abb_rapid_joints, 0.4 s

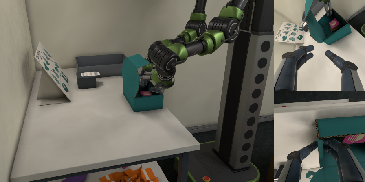R joints -26 3 80 -41 -84 -53, 515 -100 855, 35 8 -93, -4 100 7, 3, tips 0 -10 144, 12 10 146, -12 9 146. L joints 22 30 55 21 -112 -69, 598 267 989, 21 -83 -52, -70 24 -68, 30, tips 0 24 146, 12 -23 147, -12 -23 147. Torso joints 778. Base. Camera 932 1227 1375, -26 -89 -38, -96 28 0
T_ROB_R: MoveAbsJ [-26.2,3.1,79.7,-41.0,-84.2,-52.7], vmax, fine, tool0;
T_ROB_R: g_MoveTo 2.7;
T_ROB_R: Set_thumb [0.0,-10.1,143.8];
T_ROB_R: Set_index [11.5,9.9,145.7];
T_ROB_R: Set_middle [-11.5,9.4,145.7];
T_ROB_L: MoveAbsJ [22.4,30.4,55.2,21.3,-112.4,-69.0], vmax, fine, tool0;
T_ROB_L: g_MoveTo 30.1;
T_ROB_L: Set_thumb [0.0,24.3,145.6];
T_ROB_L: Set_index [11.5,-22.7,146.8];
T_ROB_L: Set_middle [-11.5,-23.2,147.0];
Set_torso [778.3];
Set_base [0.0,0.0,0.0];

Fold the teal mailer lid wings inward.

T_ROB_R: MoveAbsJ [-26.3,3.3,77.9,-40.9,-83.4,-52.2], vmax, fine, tool0;
T_ROB_R: g_MoveTo 0.0;
T_ROB_R: Set_thumb [0.0,18.0,126.7];
T_ROB_R: Set_index [11.5,-12.8,134.4];
T_ROB_R: Set_middle [-11.5,-12.9,134.6];
T_ROB_L: MoveAbsJ [17.7,38.9,42.2,10.5,-91.4,-100.4], vmax, fine, tool0;
T_ROB_L: Set_thumb [0.0,23.5,145.9];
T_ROB_L: Set_index [11.5,-22.6,146.7];
T_ROB_L: Set_middle [-11.5,-23.5,147.1];
